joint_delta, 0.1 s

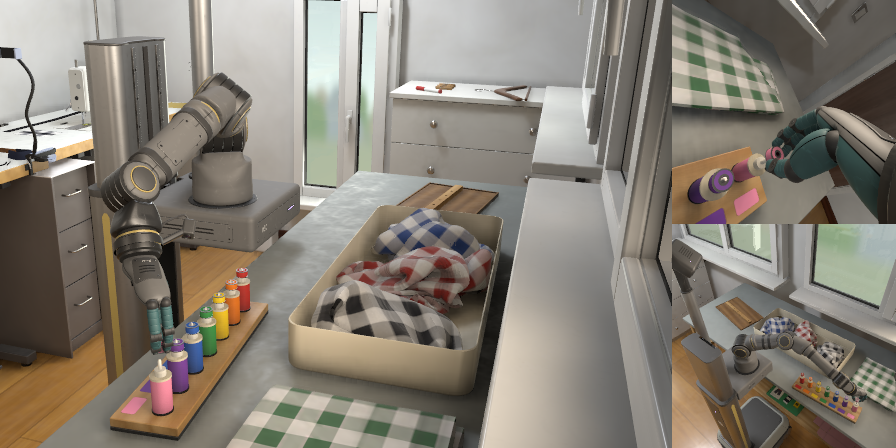R joints 57 64 -41 56 75 46 -61, 261 -605 127, 3 -3 -100, 62 -78 4, 13, tips 13 26 105, 20 52 105, 5 51 105. Torso joints 552. Base. Camera 724 -1328 580, -27 91 -32, 95 30 2

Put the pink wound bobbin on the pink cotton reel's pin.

R509513505487504493498487t500508498i499496499m500496498 B500500500
